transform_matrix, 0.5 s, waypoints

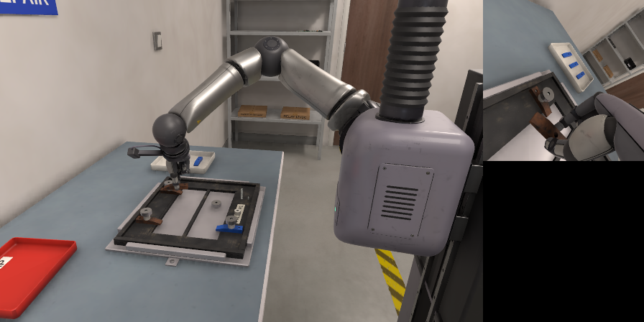R 518 -150 69, 0 0 -100, 27 -96 0, 5, tips 12 26 104, 13 50 106, 6 38 53, -9 35 48. Base. Camera 157 532 458, 24 -89 -40, -96 -27 0
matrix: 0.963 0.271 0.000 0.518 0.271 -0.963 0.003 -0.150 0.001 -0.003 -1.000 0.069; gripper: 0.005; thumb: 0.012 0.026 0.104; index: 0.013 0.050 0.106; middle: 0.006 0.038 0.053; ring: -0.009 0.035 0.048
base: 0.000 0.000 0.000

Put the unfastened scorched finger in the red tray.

matrix: 0.961 0.276 -0.001 0.517 0.276 -0.961 0.008 -0.150 0.001 -0.008 -1.000 0.070; gripper: 0.000; thumb: 0.013 0.035 0.102; index: 0.015 0.039 0.102
base: 0.067 0.000 0.102
